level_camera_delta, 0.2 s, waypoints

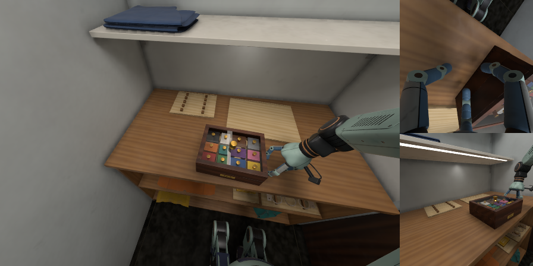R 303 516 237, -30 95 7, -93 -30 21, 63, tips 0 -40 147, 35 19 147, -34 20 146. Base. Camera 560, 0 78 62, 100 0 0

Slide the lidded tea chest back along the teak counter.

R479500506500500500501i501500499m500500500 B500500500
